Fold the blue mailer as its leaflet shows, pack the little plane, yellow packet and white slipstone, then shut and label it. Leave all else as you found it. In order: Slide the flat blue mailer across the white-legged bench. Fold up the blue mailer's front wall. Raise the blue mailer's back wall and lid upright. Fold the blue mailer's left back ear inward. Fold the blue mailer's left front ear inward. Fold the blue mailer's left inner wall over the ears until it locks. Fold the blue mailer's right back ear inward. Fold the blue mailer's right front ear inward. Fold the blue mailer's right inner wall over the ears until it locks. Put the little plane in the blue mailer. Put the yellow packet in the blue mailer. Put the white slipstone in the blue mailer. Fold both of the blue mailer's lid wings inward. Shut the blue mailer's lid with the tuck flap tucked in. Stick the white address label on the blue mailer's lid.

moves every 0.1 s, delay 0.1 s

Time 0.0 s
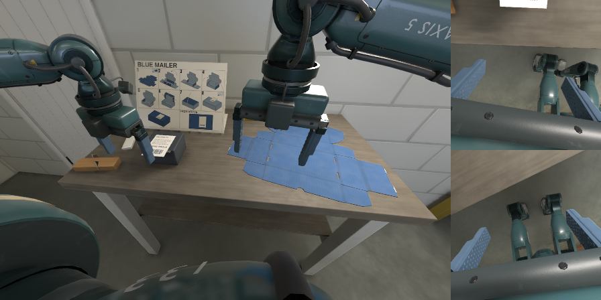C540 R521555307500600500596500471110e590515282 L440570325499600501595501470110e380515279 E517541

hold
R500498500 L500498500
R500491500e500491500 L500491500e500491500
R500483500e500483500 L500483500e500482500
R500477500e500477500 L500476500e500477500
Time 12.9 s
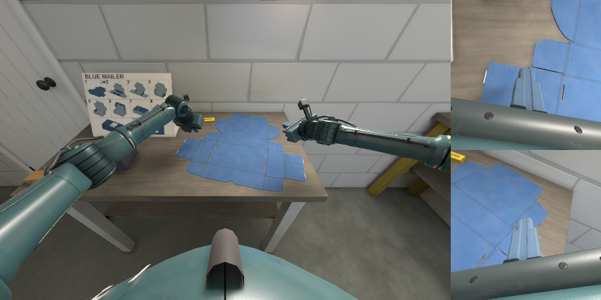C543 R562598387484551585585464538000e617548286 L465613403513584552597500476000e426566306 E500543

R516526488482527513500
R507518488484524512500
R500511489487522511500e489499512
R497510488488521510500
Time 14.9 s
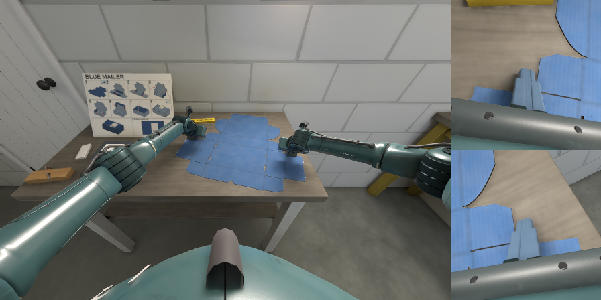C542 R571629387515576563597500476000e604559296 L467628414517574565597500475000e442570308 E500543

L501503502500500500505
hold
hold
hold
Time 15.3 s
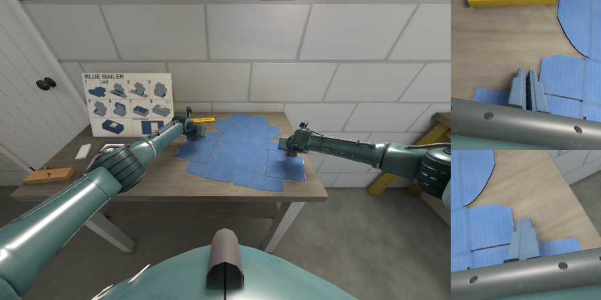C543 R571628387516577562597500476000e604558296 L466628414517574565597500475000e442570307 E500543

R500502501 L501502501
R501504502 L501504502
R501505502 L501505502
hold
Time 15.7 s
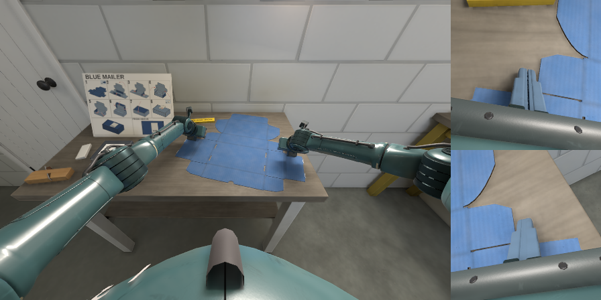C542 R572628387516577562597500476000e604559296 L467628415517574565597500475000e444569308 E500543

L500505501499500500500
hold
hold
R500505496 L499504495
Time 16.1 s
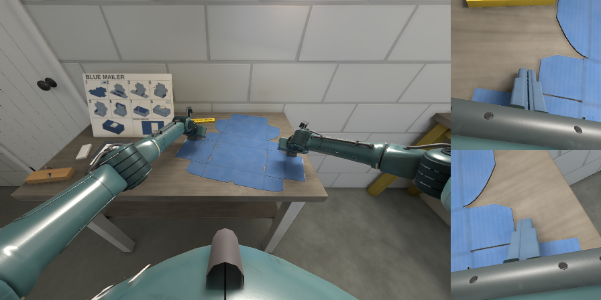C542 R572628387516577562597500476000e604559296 L467628415517574565597500475000e446568308 E500543

R498505489 L498504488
R496505481 L495504478
R494505473 L492504470498499500500
R492505468498499500500e512499490 L490504465497499501500
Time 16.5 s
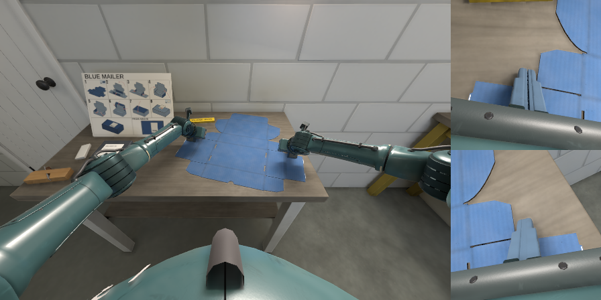C543 R571628383516576563597500476000e607559293 L466628409517574565597500475000e429575303 E500543

R490505465498498501500e513498489 L488504463497498501500
R487505464498495501500e514498487 L487504462497496501500
R484505464498491500500e513499487 L487504462497495500500
R481505464498489500500e512498488 L487504462497495500500
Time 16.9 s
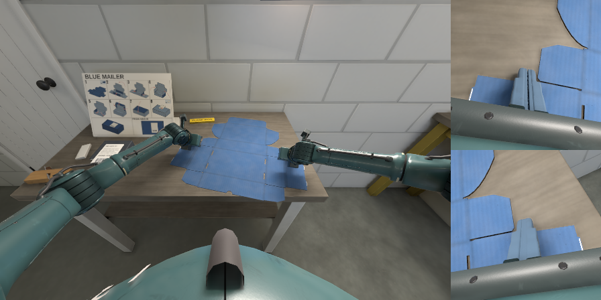C543 R567628371513575564598500479000e612558289 L462629396515575564598500478000e416579297 E500543

R480505465497488501500 L486504461497494501500
R481505468497489501500 L486503462497494501500e474503481
R483505471497491501500 L486503461498494500500e475502480
R487505480497494500500 L487503462498494500500e477502480
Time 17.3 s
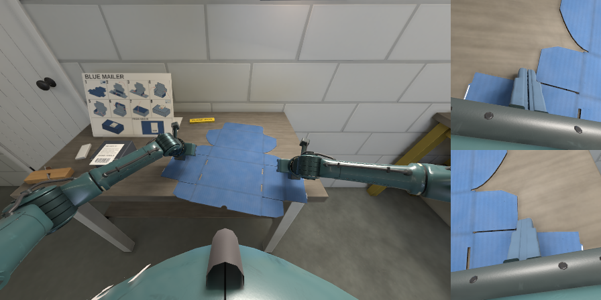C543 R560628358503575566600500496000e617557283 L457628379509576564599500487000e402582286 E500543

R492505488 L488503462498494500500
L489503463498494500500
L489503466499494501500
L490503471499495501500
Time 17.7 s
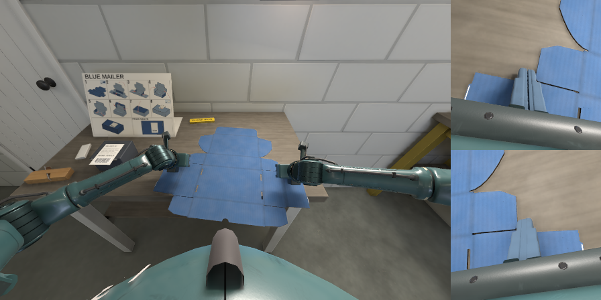C543 R558628354501576565600499499000e617557283 L453628366504576564600499494000e396582280 E500543

L492503474499496500500
L494503482
L497503491
hold
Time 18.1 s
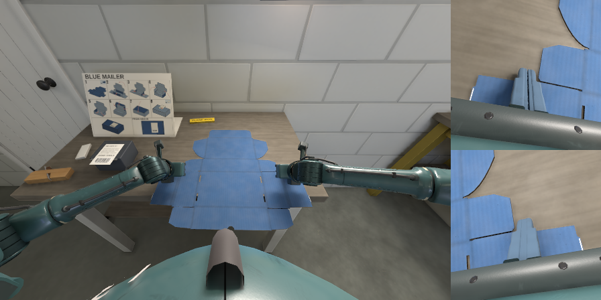C543 R558628354501576565600500499000e617557283 L450628357501576565600499499000e391583274 E500543

hold
R496492490500498501500 L510491498495500500540
R493480481502495502500 L522481498490500501540
R490480468506493502500 L536482494486500501540e527497532
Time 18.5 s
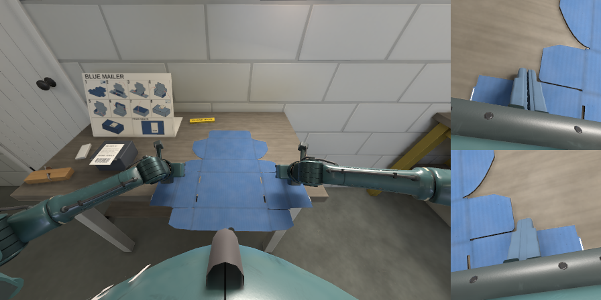C543 R557627352500576565600500501000e618557282 L451628356501578563600499499005e392583275 E500543

R487492454507491502500 L545494488483500500540e536500533
R484500447508489502500 L550501485481500500540
R483500447509489502500 L550502485481500501540
R482500445509489502500 L550501484480501501540
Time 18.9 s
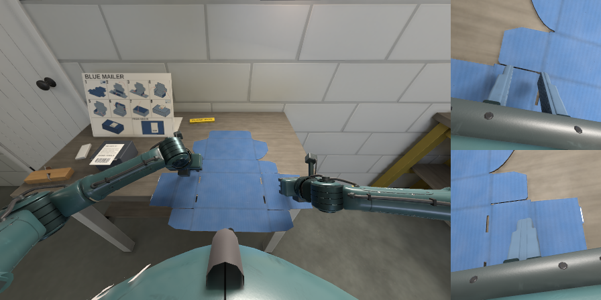C543 R551622332487568572599503515000e626559269 L472624351500592540600500500046e411583291 E500543

R483500445508489501500e509507478 L547502485480500500540
R483501445508488502500e506507479 L536506488481500500540
R483504447509488502500e504511480 L523511492482500500540
R482512449510487502500e501516482 L512514496485500500533
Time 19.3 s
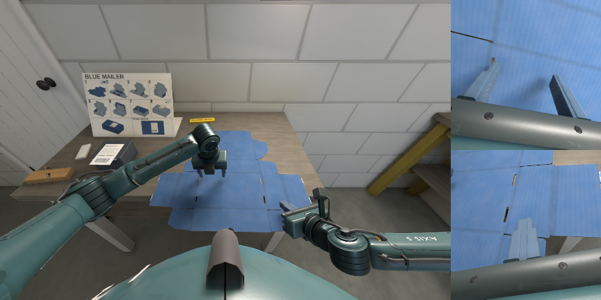C543 R545622312475559576596503529000e628561262 L488625346500599516600500500077e426583298 E500543

R482521453511487502500e497521488 L506515498490500500500
R480529464509488503500e491526498 L502515499495500500500
R479531479507490502500 L500514499
R478525505 L498515500
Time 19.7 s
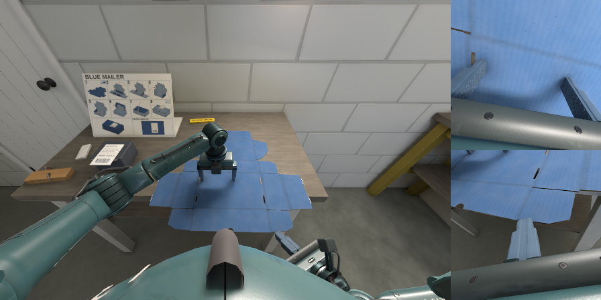C542 R538630293460547578589501545000e627570257 L492630345500600500600500500110e433583300 E500543

R478512525501498500500
R481495529498498500500
R486481521496497500500
R490472514493493500500e508476511
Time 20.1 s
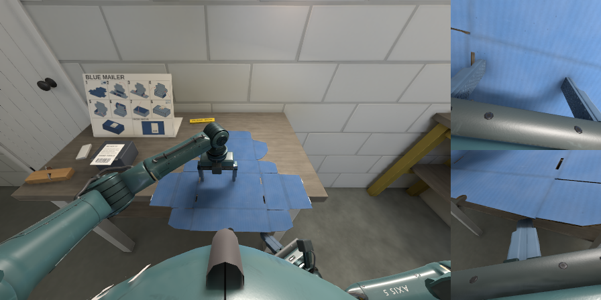C542 R529635299454544577586501551000e621577264 L492630345499600500600501500110e434583300 E500543

R491469512491489500500e512465510
R493472512489486498500
R493477512488485497500
R494482513487486496500
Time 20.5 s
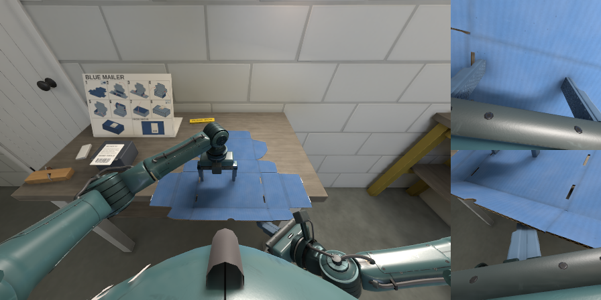C542 R525625303445554564578506562000e624565268 L492630346499600500600501501110e434583300 E500543

R493485514486487495500
R493487515486488494500
R494489516486489493500
R493491518485489493500e471437541
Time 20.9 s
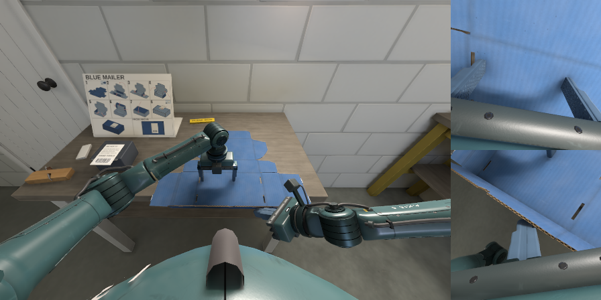C542 R523619307440569540566515573000e624549276 L492630346499600500600501501110e434583300 E500543

R492492519486489494500
R495494518490493496500e458441530
R497496516493497497500e468463518
R498499514494499498500e481482510
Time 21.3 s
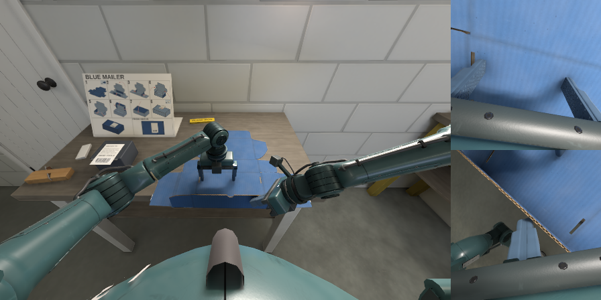C542 R521616312443580517557524578000e609523292 L492629346499600500600501501110e434583300 E500543

R497499514495499499500e487491507
R497499515496499499500
R497500516495498499500e499509504
R496504520490497497500e506529505
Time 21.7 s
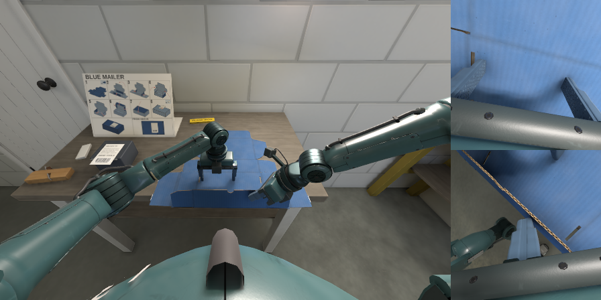C542 R521616316445583509557529577000e602518295 L492629346499600500600501501110e434583300 E500543

R495508525486497496500e501541510
R496512524486498495500e492533513
R497512519489499495500e486519513
R497508513495500496500e489510509
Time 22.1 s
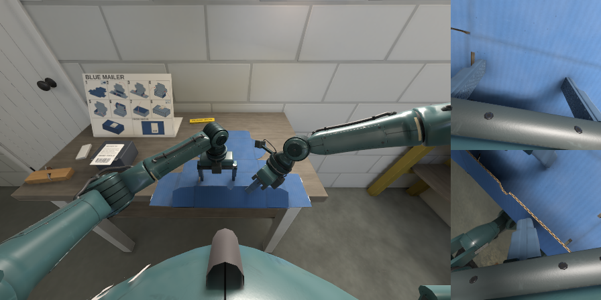C542 R519619323450586491555540574000e602531299 L491629346499600501600501501110e433583300 E500543

R498506509e495505504
R498505507501501500500e497501502
R498504506
hold
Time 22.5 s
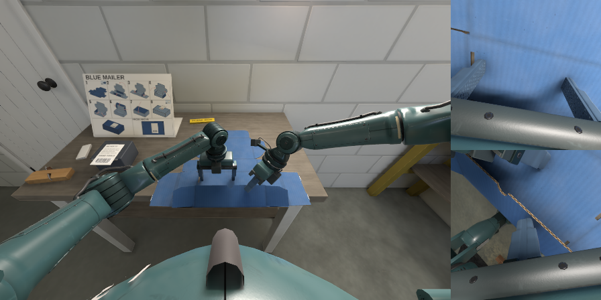C542 R519620326454588486556541572000e599533301 L491630346499600501600501501110e433583301 E500543

hold
hold
hold
hold
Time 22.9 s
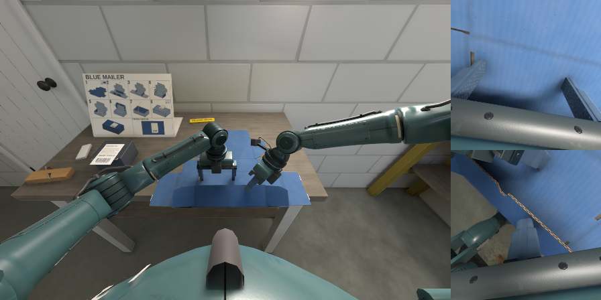C542 R519620326454588486556541571000e599533301 L491629346499600501600501501110e433583300 E500543

R501495494510501505500e517499488
R503488483518501509500e535499474
R505489477518502508500e533497473
R506496480514503505500e522495480
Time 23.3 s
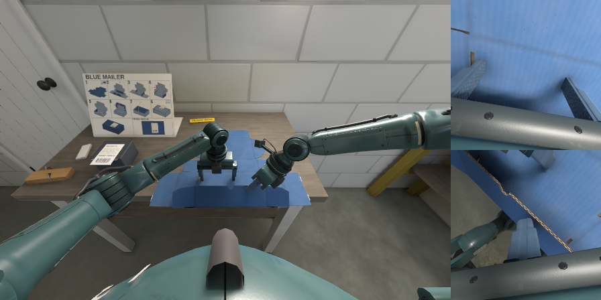C542 R519617322448586498555535576000e606532296 L492630346499600501600501501110e434583300 E500543

R505499482512503504500e519502482
R505500481510506506500e526521475
R506500481508513508500e533541464 Le497507495
R507497486504518509500e529543461 L500510497499505498500
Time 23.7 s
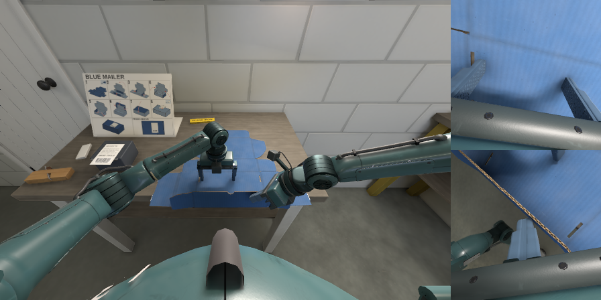C542 R521616313442580517557525578000e616535287 L492629346499600501600501501110e434583300 E500543

R507490493493522509500e520523470 L501499496499517498500
R506485498483523510500 L502490496499527498500
R504483500478524511500 L505487497501531498500
R505482500476524511540 L508492494501532499500
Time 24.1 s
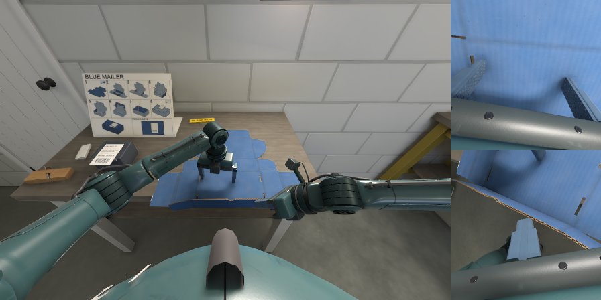C543 R524612309440574529574538556000e625546273 L492628344499600499598500480110e433581300 E500543

R506483501476522511540 L509498493500532500500
R508484504477521512540 L509500493500531500500
R512486508476521513532 L509500493501531499500
R517488512476520514500 L509500493501531499500e501494504
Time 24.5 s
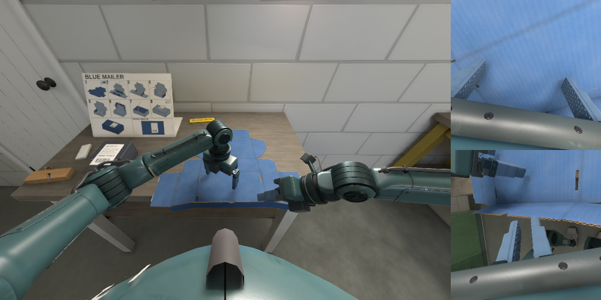C543 R526605309437574524577563511021e628543268 L495626342500600499579500439110e433579302 E500543

R521491516476518516500 L509500493500531500500e502492505
R524491519476517518500 L509500493500531500500
R525492521475517519500 L509500493500531500500
R524492520475517518500 L509502493500530500500
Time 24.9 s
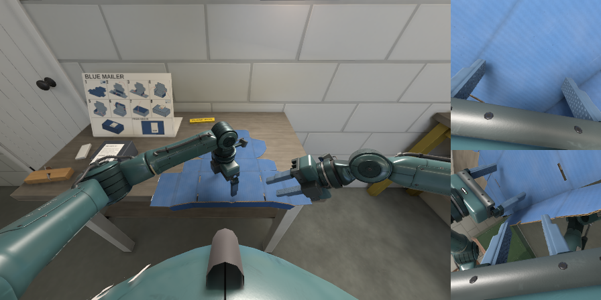C543 R535600316427566517559574467044e631543261 L499625339500600500544500410110e434576303 E500543

R524492520476516518500 L508504495501527500500
R524491520476516518500 L507506496501522500500
R524491521475516518500 L504504497500513500500
R522491521474515518533
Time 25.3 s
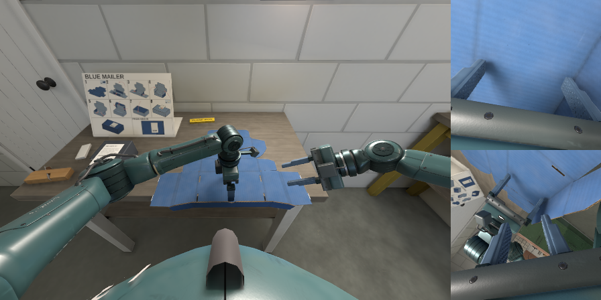C543 R545596325415551515528566430044e632545257 L503627337500600500505500400110e435575304 E500543

R519490523474512518500
R516488525473509518500e494509516
R513486528471506518500e491520519
R510485528471502518500e486531525
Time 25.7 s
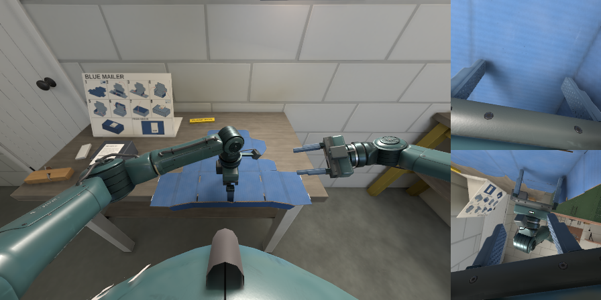C543 R554591335407534514499536407065e631548261 L503627336500600500501500400110e436575304 E500543

R507485529471499519500e480536530
R505484530471498519500e475534533
R505483531471497519500e470531534
R504485526475497516500e471525530
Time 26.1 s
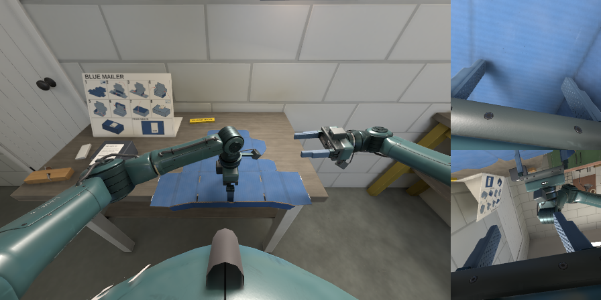C543 R557585347401512503496492400077e623561273 L503627336500600500501500400110e436575304 E500543

R502492515485498509500
R501497505495500503500
hold
hold
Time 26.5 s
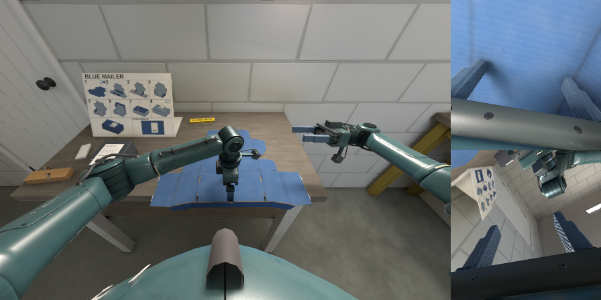C543 R558581354400498499502468405077e615568281 L503627336500600500501500400110e436575304 E500543

R499501506493500500506 L501506501
R498502512486500500500e488505511 L502511502501499500500
R497502515483500500500e484508514 L501507501508499500500
R498502515482500500500e484506514 L500499500515500500500
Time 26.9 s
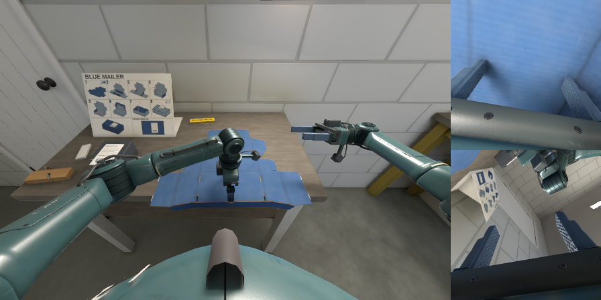C543 R558581357400498499501460409083e613568283 L503629337500600500502500400110e436576304 E500543

R498502515482500500500e483505516 L499498499518500500500
R498502514484500500500 L499498499519500500500
R498501508490500500500 L499499498519500500500
L499499498519500500500
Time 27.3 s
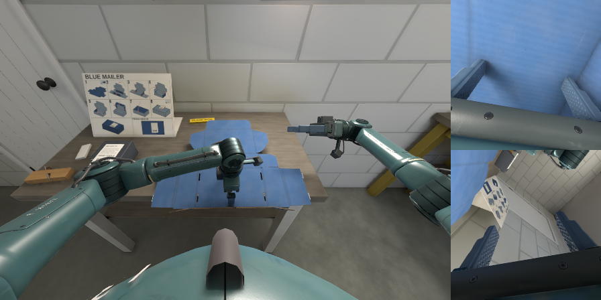C543 R557582363400499499501438422083e606570289 L504627336500597524502524403110e432576303 E500543

L499499498519499500500
R501501501 L499499498519499500500
L499500498519500500500
L499500498519500501500
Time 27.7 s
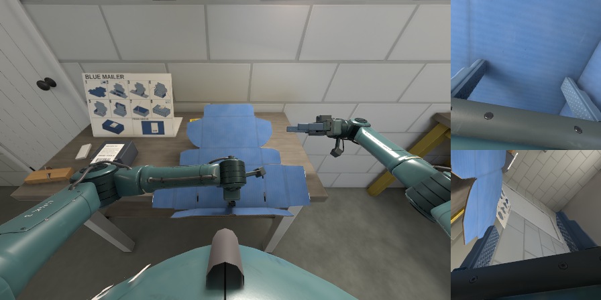C543 R557581364400499499501435424083e605570290 L504625335499587549502549413110e430578302 E500543

L499500498519499501500e501503499
L499500498518499500500
L499500498518500500500
L499500498518500500500
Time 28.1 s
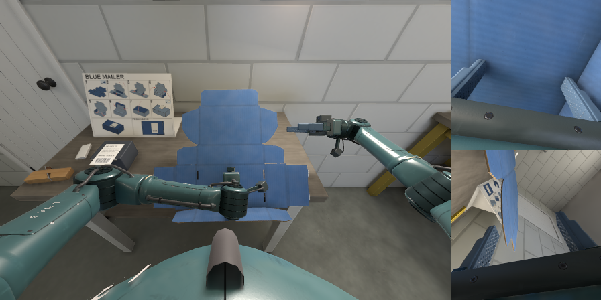C543 R557581364400499499501436423083e605570290 L504623334499571571501571429110e430579302 E500543

L499501500512500500500
hold
hold
L499502504501499500500
